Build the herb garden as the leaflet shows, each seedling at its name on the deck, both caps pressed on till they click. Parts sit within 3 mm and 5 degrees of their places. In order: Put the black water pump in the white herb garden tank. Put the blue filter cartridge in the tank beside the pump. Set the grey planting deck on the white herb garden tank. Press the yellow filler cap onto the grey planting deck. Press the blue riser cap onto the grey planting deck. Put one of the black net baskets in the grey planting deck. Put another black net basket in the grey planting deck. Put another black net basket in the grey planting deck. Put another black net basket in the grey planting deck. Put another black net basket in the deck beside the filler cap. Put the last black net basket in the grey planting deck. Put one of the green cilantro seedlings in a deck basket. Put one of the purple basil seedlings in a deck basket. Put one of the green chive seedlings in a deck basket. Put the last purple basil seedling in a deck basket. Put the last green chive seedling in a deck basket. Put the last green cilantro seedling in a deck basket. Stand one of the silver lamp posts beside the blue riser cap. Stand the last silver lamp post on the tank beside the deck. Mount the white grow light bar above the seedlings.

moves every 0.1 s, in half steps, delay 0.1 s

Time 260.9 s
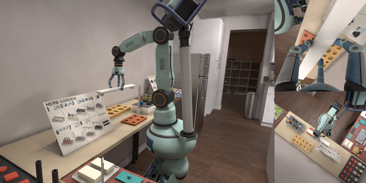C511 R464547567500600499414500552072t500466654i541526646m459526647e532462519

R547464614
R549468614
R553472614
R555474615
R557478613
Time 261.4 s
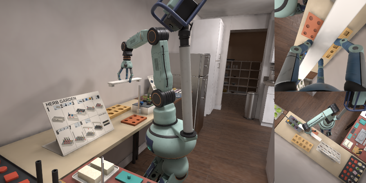C511 R477538598499600499415500553072t500466654i541526646m459526647e524462526

R561482615502502498500
R561486613
R564488611
R566492611
R568496612
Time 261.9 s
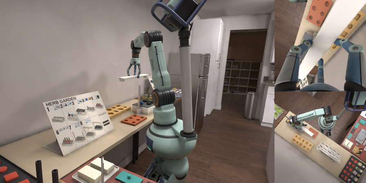C511 R493533628500600499415500553072t500466654i541526646m459526647e520465546

R568500610
R570504608
R574510608502502498500
R570516604
R569524598
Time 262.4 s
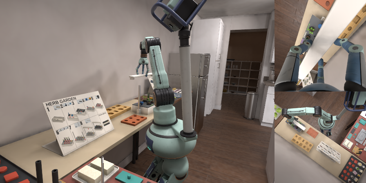C511 R512533657500600499416500554072t500466654i541526646m459526647e522474572

R563534587
R547540564
R529540538
R513526517
hold
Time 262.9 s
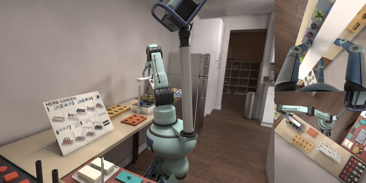C511 R527542677500600499416500554072t500466654i541526646m459526647e529487591

R500500500
hold
hold
hold
R500512500498502498500
R500526500494502498500
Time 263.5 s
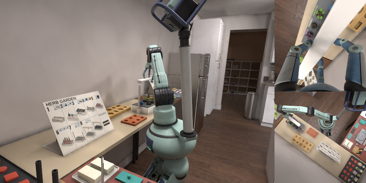C511 R527543678500600500416500554072t500466654i541526646m459526647e529487591

R498532500
R500528500
R500516498
hold
hold
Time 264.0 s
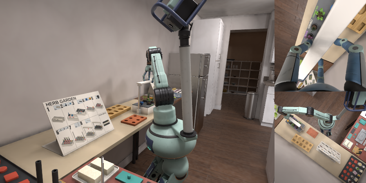C511 R527550678502600497416503555072t500466654i541526646m459526647e528489593

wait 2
R500504498498500498500
R500510498
R500512500
R500510500
hold
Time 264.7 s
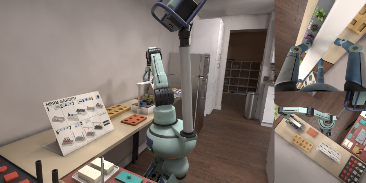C511 R527552678502600497416504555072t500466654i541526646m459526647e528489593

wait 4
Rt500504499i500498500m500498500
R500504502t500501500i500500501m500500501
Rt500498500i502501500m498501500
Rt500496499i504502500m496502500
R502502500t500490496i510504500m490504500
